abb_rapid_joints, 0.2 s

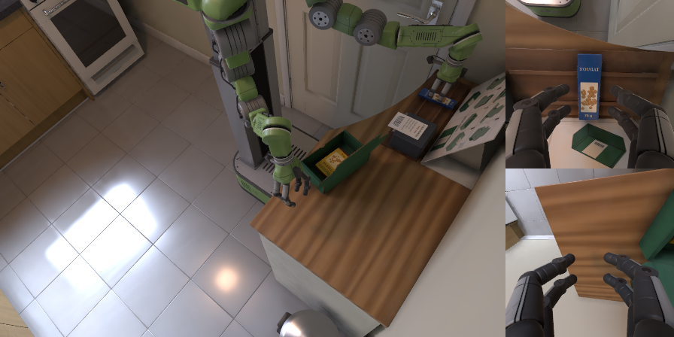R joints 28 -18 48 102 57 -143 -59, 441 -390 934, 33 -17 -93, 7 98 -16, 42, tips 18 -29 146, 18 29 147, -18 29 147, -18 -29 147. L joints 13 21 45 37 133 130 31, 600 317 864, -1 0 -100, -1 100 1, 59, tips 18 37 147, 18 -38 146, -18 -37 147, -18 37 147. Torso joints 689. Base. Camera 773 -762 1962, -42 31 -85, 75 64 -14
T_ROB_R: MoveAbsJ [28.4,-17.9,48.2,102.2,56.8,-143.3,-59.4], vmax, fine, tool0;
T_ROB_R: g_MoveTo 41.7;
T_ROB_R: Set_thumb [18.4,-28.9,146.1];
T_ROB_R: Set_index [18.4,28.9,147.0];
T_ROB_R: Set_middle [-18.4,29.3,146.9];
T_ROB_R: Set_ring [-18.4,-28.7,146.7];
T_ROB_L: MoveAbsJ [12.8,21.0,45.0,37.1,132.5,130.1,30.5], vmax, fine, tool0;
T_ROB_L: g_MoveTo 59.1;
T_ROB_L: Set_thumb [18.3,37.5,146.8];
T_ROB_L: Set_index [18.4,-37.7,146.5];
T_ROB_L: Set_middle [-18.4,-37.4,146.8];
T_ROB_L: Set_ring [-18.4,37.1,146.8];
Set_torso [689.0];
Set_base [0.0,0.0,0.0];

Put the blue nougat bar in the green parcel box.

T_ROB_R: MoveAbsJ [28.5,-18.0,48.2,102.3,56.8,-143.4,-59.5], vmax, fine, tool0;
T_ROB_R: Set_thumb [18.4,-29.3,146.2];
T_ROB_R: Set_index [18.4,28.7,147.2];
T_ROB_R: Set_middle [-18.4,29.2,146.1];
T_ROB_R: Set_ring [-18.4,-28.8,147.0];
T_ROB_L: MoveAbsJ [12.9,20.8,40.6,39.0,136.0,124.8,34.0], vmax, fine, tool0;
T_ROB_L: g_MoveTo 59.2;
T_ROB_L: Set_index [18.4,-37.9,147.2];
T_ROB_L: Set_middle [-18.4,-37.7,147.0];
T_ROB_L: Set_ring [-18.4,36.9,146.7];
Set_base [0.0,-0.2,0.0];
